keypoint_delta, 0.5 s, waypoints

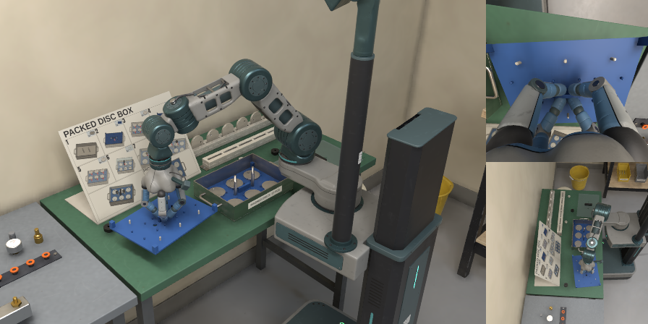R -220 932 1286, 0 100 -1, -100 0 -8, 10, tips 0 -15 156, 16 0 154, 0 14 156, -15 0 154. Base. Camera 1022, 0 51 86, 100 0 0

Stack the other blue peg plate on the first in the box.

R560468564492499499511500501t500516491i479500488m500475484r521500487
